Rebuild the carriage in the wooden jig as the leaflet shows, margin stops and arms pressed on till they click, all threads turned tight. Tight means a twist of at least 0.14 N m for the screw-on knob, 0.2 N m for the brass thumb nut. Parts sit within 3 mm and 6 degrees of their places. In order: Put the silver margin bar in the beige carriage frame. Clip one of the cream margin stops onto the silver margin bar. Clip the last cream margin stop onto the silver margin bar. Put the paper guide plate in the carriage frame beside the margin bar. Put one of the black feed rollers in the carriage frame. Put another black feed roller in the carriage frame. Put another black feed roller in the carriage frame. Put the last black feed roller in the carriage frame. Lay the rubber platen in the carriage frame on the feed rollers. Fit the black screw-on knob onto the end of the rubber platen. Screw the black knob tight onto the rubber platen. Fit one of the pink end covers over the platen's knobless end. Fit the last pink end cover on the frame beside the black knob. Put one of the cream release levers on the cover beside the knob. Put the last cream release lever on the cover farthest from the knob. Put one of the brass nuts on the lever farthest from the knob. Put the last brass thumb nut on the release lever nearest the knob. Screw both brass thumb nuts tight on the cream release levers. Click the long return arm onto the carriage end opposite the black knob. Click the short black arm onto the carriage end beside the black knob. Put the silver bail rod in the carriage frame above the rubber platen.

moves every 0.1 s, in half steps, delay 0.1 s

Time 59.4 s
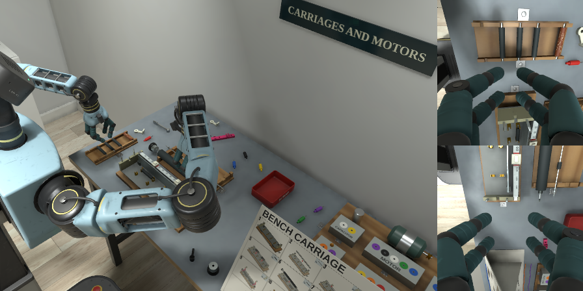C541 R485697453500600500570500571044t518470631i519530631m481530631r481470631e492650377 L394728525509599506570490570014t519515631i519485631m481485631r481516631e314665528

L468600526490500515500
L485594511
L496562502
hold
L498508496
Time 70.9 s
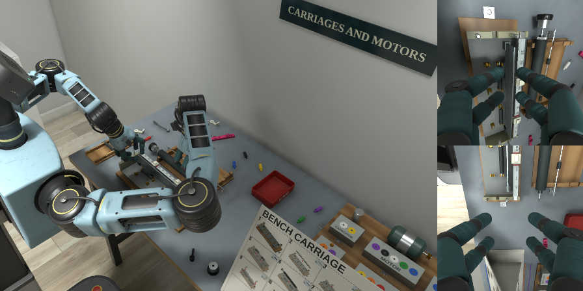C541 R486697453499600500570500571044t518470631i519530631m481530631r481470631e492650377 L428722498526594524565465567014t519515631i519485631m481484631r481516631e353667532

L402516603480500525500
L402516603481500523500
L402522603482500522500
L407530604484500520500
L412540601484500520500
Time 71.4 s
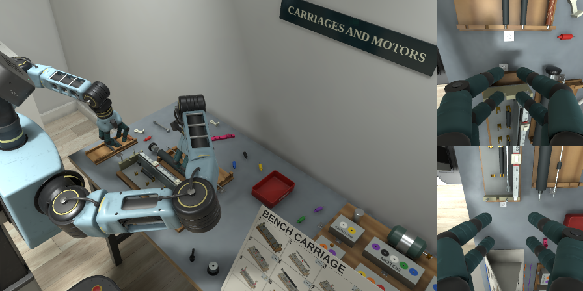C541 R485697453500600500570500571044t518470631i519530631m481530631r481470631e492651377 L409725517512599511569483570014t519515631i519485631m481484631r481516631e331667533

L421558596485500519500
L434576583486500517500
L456588557491500511500
L476588529495500506500
L490564510499500504500
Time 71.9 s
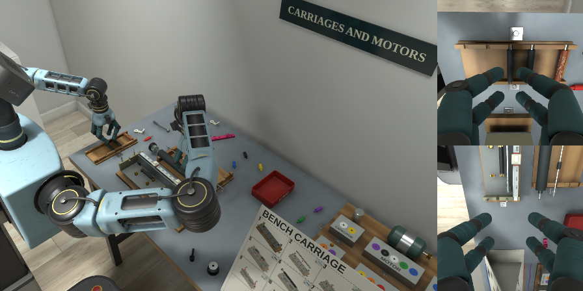C541 R485697454500600500570500571044t518470631i519530631m481530631r481470631e492651377 L395740535501600500570499571014t519515631i519485631m481484631r481516631e319670530

hold
hold
L500500497
hold
hold
hold
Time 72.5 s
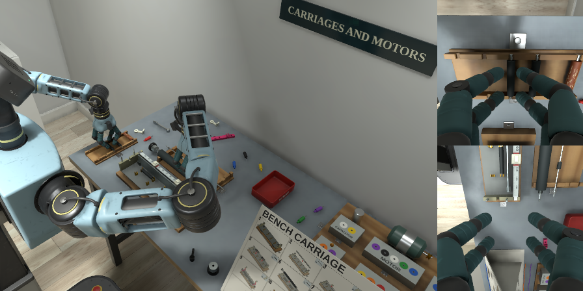C541 R485697453500600500570500571044t518470631i519530631m481530631r481470631e492651377 L394746536500600500570500571014t519515631i519485631m481484631r481516631e320672530

hold
L503498497
hold
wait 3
Lt500505500i500495500m500495500r500504500
hold
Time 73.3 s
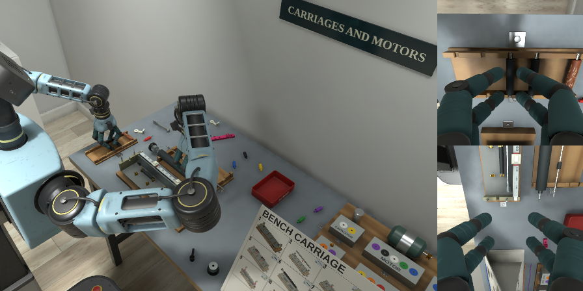C541 R485697453500600500570500571044t518470631i519530631m481530631r481470631e492651377 L395746535500600500570500571016t519516631i519484631m481484631r481516631e321672530

L498498499m500496500r500504500
hold
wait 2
L498516499t500495500i500504500m500505500r500495500
L498532499e510500503
L497534497t500495500i500504500m500505500e509504502
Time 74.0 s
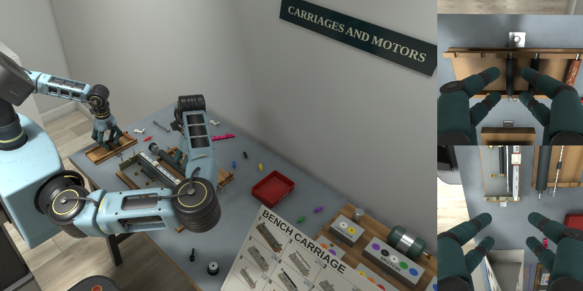C541 R485697453500600500570500571044t518470631i519530631m481530631r481470631e492651377 L395746535500600500570500571023t519519631i519480631m481481631r481519631e321672530

L498522499t500495500i500504500m500505500r500495500
Lt500495500i500504500m500505500r500495500
Lt500495500i500504500m500505500r500495500
Lt500499500i500504500m500501500r500498500
Lt500498499i500502499m500503499r500498499
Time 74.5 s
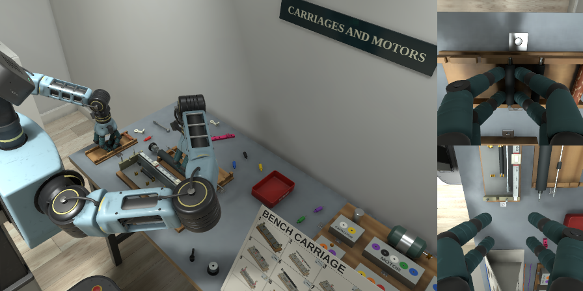C541 R485697453500600500570500571044t518470631i519530631m481530631r481470631e492650377 L395751536500600500570500571010t519512632i519486631m481487632r481513631e322673530

Lt500495498i500506498m500508497r500493497
hold
L500500497t500495498
hold
hold
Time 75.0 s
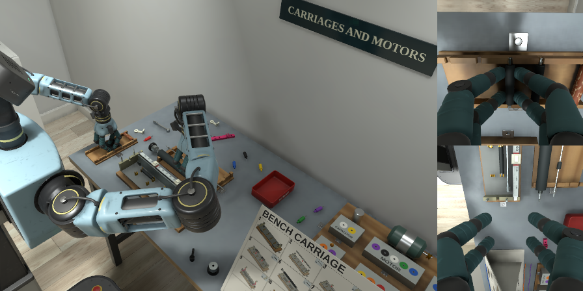C541 R485697453500600500570500571044t518470631i519530631m481530631r481470631e492650377 L395751535500600500570500571008t519511631i519487631m481488631r481512631e322673530

hold
L498498499
L498496499
L498492499
L498488499
L500486497
L500482497
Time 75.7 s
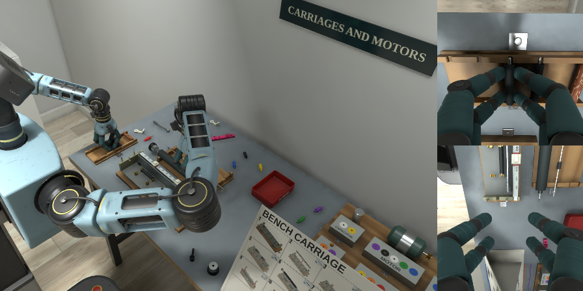C541 R485697453500600500570500571044t518470631i519530631m481530631r481470631e492650377 L395749536500600500570500571008t519511631i519487631m481488631r481512631e321672530

L500474497
L500462497
L505440491501500498500
L514422480504500495500
L535420454505500494500
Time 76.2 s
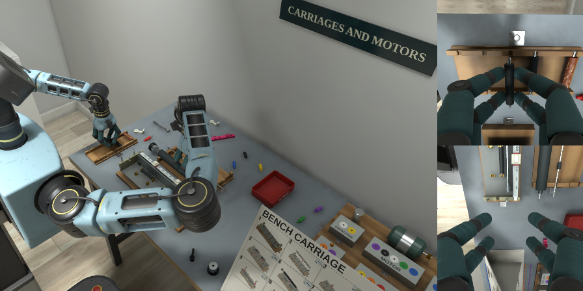C541 R485697454500600500570500571044t518470631i519530631m481530631r481470631e492650377 L395742535500600500570499571008t519511631i519487631m481488631r481512631e320671530

L557430428509500492500
L575444406510500490500
L582454397512500489500e584492517
L585462394511500486500e594488515
L584466391511500486500i500507497e606492509
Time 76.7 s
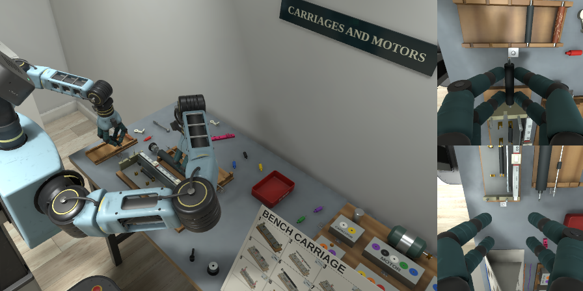C541 R486697453500600500570500571044t518470631i519530631m481530631r481470631e492650378 L408729519507599508570490571008t519511631i519487631m481488631r481512631e328669532

L584466391513500485500e618494501
L584466391513500485500e626496492
L584472391511500486500e632496481
L583484395511500486500e629498472
L573522408510500488500e617510464
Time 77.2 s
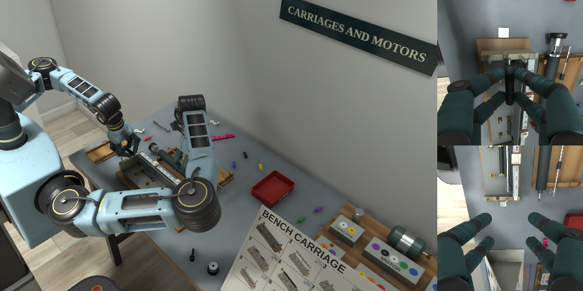C541 R486697453500600500570500571044t518470631i519530631m481530631r481470631e492650378 L427722497516597517568476569008t519511631i519487631m481488631r481512631e353667532

L557560428509500489500e592528464
L532588454
L512590479
L499566494
hold
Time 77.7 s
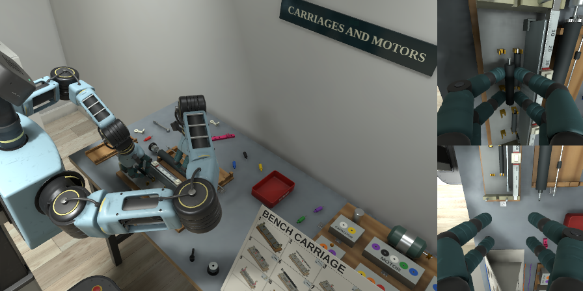C541 R486697453500600500570500571044t518470631i519530631m481530631r481470631e492651377 L437735485521595522566470568008t519511631i519487631m481488631r481512631e371672526

hold
hold
hold
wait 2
L496500502
hold
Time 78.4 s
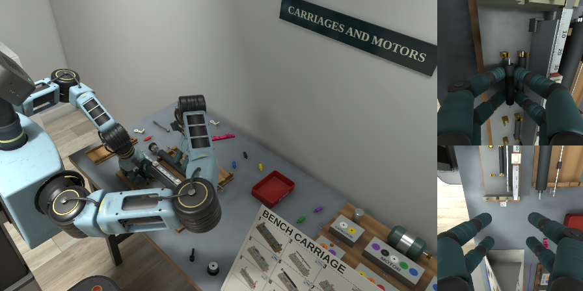C541 R486697453500600500570500571044t518470631i519530631m481530631r481470631e492651377 L437738485521595522567469568008t519511631i519487631m481488631r481512631e371674526

L496500502
hold
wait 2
L497500500500502497500
L497504500
L497508500498504496500
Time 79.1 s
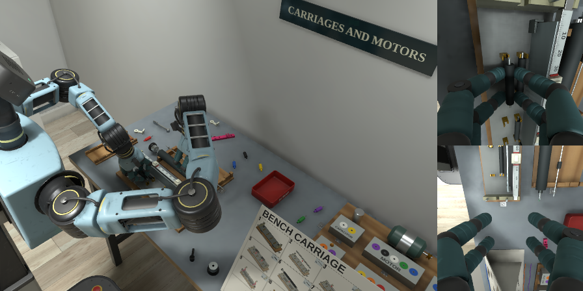C541 R486697453500600500570500571044t518470631i519530631m481530631r481470631e492651377 L436738485522595522567469568008t519511631i519487631m481488631r481512631e370674526

L498512499495504496500
L498512499495504496500
L498512499
L497512500498502499500
L497510500t500497499m500508496r500494498
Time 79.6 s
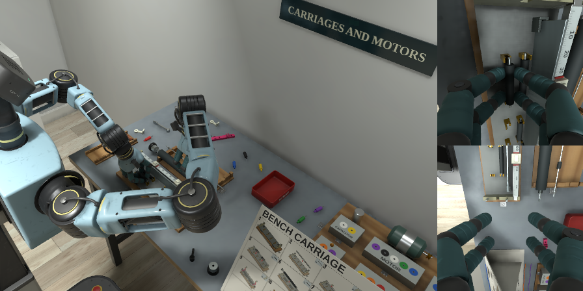C541 R486697453500600500570500571044t518470631i519530631m481530631r481470631e492651377 L436741485524595519568469567008t519511631i519487631m481488631r481512631e368676527

L497510500
L498510499
L498510499
L498512499
L497498500
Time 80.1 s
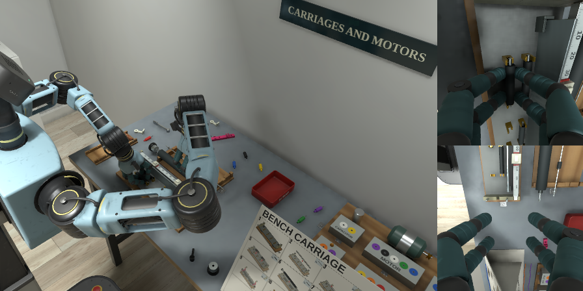C541 R485697453500600500570500571044t518470631i519530631m481530631r481470631e492651377 L436743485524595519568469567007t519512631i519488630m481488631r481512631e368677527

Li500504499m500507498
hold
hold
hold
hold
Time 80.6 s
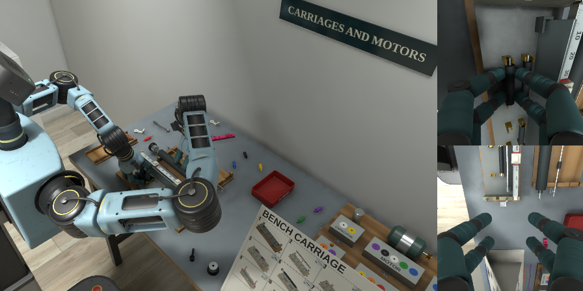C541 R486697453500600500570500571044t518470631i519530631m481530631r481470631e492651378 L436742485524595519568469567008t519512631i519488630m481488631r481512631e368677527

Lt500497499i500504499m500505498r500495498
L498498499t500499500i500501500m500501500r500499500
Lt500501500i500499500m500499500r500501500
L497494497t500503500i500497500m500497500r500503500
L493482496
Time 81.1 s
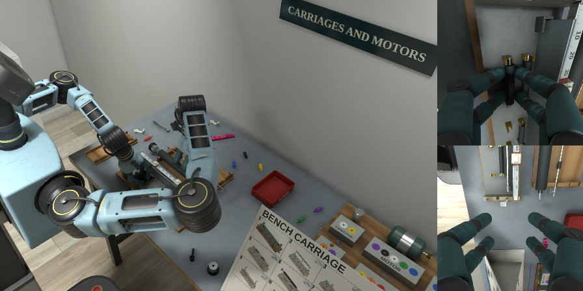C541 R486697453500600500570500571044t518470631i519530631m481530631r481470631e492651377 L436742485524595519568469567011t519513631i519486631m481487631r481514631e368676527

L489464494
L489438494t500501500i500501500
L490416497t500501500i500501500
L485400509497500503500i500500501
L477398528495500506500
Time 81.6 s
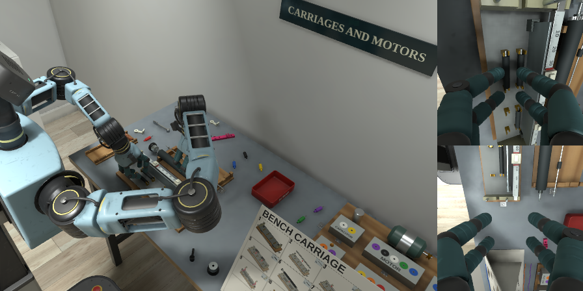C541 R486697453500600500570500571044t518470631i519530631m481530631r481470631e492651377 L435731484525595519568469567014t519515631i519485631m481485631r481516631e367673528

L462426559492498509500i500499500
L447464586491498511500
L438502604490498512500
L434522612490500512500
L434532612491500514500e396502510
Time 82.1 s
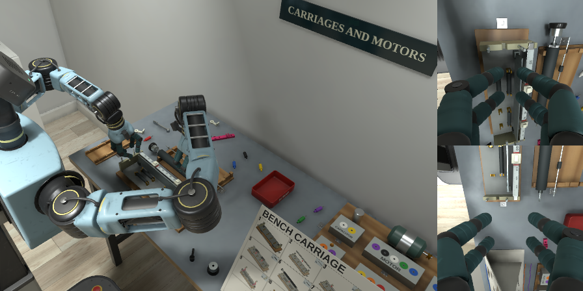C541 R486697453499600500570500571044t518470631i519530631m481530631r481470631e492651377 L426721499518597513569478569015t519516631i519484631m481485631r481516631e353667532

L436534610491498514500
L435534607491498514500
L435534607490498515500
L434536609491498514500
L435540607491498514500
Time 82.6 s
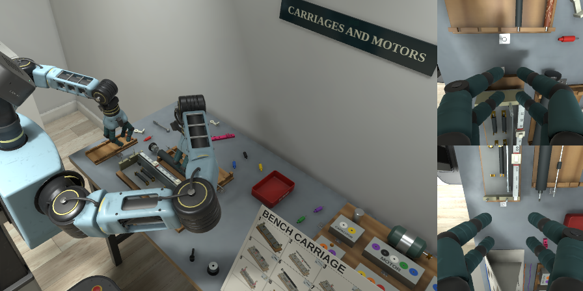C541 R485697453500600500570500571044t518470631i519530631m481530631r481470631e492651377 L412728522509599505570490570015t519516631i519484631m481485631r481516631e334668533

L439550603493500512500
L446562591494500511500
L462574562496500507500
L478576533
L491554511
